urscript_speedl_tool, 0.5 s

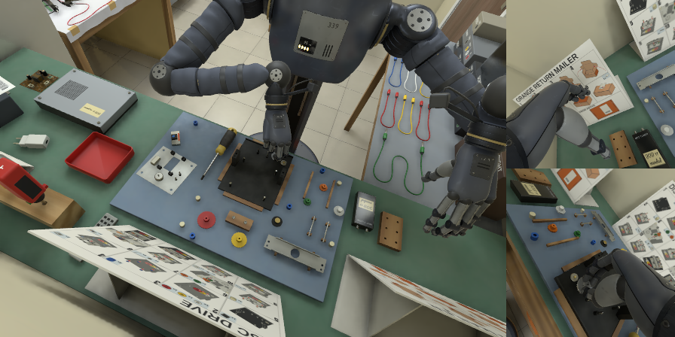R 142 652 477, 1 100 -5, 13 -6 -99, 5, tips 16 36 124, 24 57 124, 6 56 125, -10 42 56, -22 41 51. L 403 458 236, 0 100 0, 26 0 96, 96, tips 15 12 123, 21 -106 124, 4 -106 125, -13 -107 122, -28 -104 102. Camera 708, 9 84 54, 99 -10 0

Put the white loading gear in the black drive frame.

speedl(in_tool([-0.002, 0.002, 0.015, 0.13, 0.01, 0.00]), a=5) # right
rq_move(255) # right
set_thumb([0.001, -0.002, 0.001]) # right
set_index([0.000, 0.000, 0.000]) # right
set_middle([0.002, 0.003, 0.003]) # right
set_ring([0.000, 0.000, 0.004]) # right
set_little([0.001, 0.001, 0.002]) # right
speedl(in_tool([0.000, 0.000, 0.000, 0.00, 0.00, 0.00]), a=5) # left
rq_move(0) # left
set_thumb([0.000, 0.000, 0.000]) # left
set_index([0.000, 0.000, 0.000]) # left
set_middle([0.000, 0.000, 0.000]) # left
set_ring([0.000, 0.000, 0.000]) # left
set_little([0.000, 0.000, 0.000]) # left
